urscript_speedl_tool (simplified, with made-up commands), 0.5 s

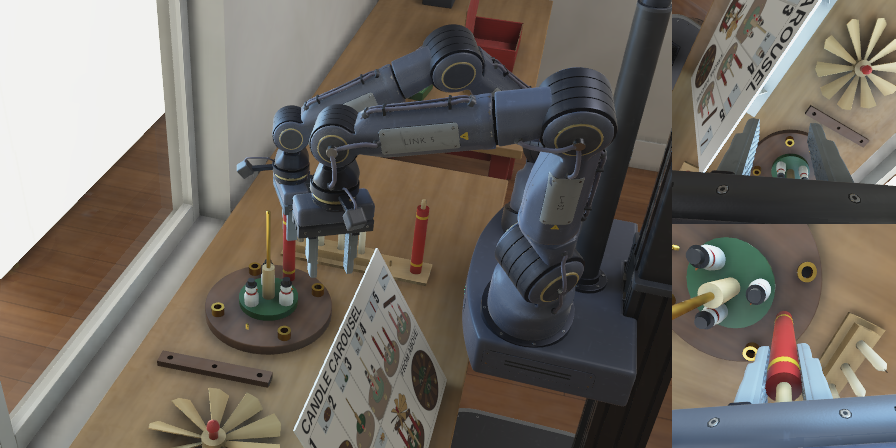R -48 968 1360, 0 100 0, -25 0 97, 24. L 26 785 1012, 0 100 0, -97 0 -23, 44. Base. Camera 1873, 2 57 82, 100 -4 0

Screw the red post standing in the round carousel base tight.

right: speedl(in_tool([0.000, 0.000, 0.000, 0.00, 0.00, 0.00]), a=5)
right: rq_move(172)
left: speedl(in_tool([0.000, 0.000, 0.000, 0.00, 0.00, 0.00]), a=5)
left: rq_move(152)
set_base([0.000, 0.000, 0.000])
